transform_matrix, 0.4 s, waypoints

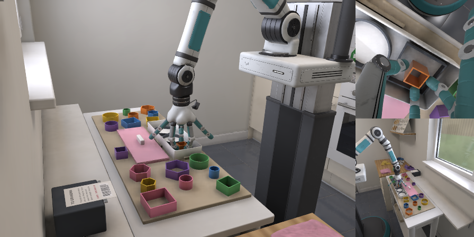R 497 52 44, -3 0 -100, 41 91 -1, 41, tips 0 -29 147, 109 -36 133, 17 23 147, -16 23 146, -110 -36 132. Base. Camera 931 947 496, -40 -85 -34, -91 41 2
matrix: -0.910 0.413 -0.033 0.497 0.414 0.910 0.001 0.052 0.030 -0.013 -0.999 0.044; gripper: 0.041; thumb: 0.000 -0.029 0.147; index: 0.109 -0.036 0.133; middle: 0.017 0.023 0.147; ring: -0.016 0.023 0.146; little: -0.110 -0.036 0.132
base: 0.000 0.000 0.000

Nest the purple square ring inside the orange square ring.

matrix: -0.883 0.468 -0.033 0.507 0.469 0.883 0.002 0.050 0.030 -0.014 -0.999 0.076; gripper: 0.042; index: 0.113 -0.037 0.130; middle: 0.017 0.024 0.147; ring: -0.017 0.023 0.146; little: -0.113 -0.037 0.130
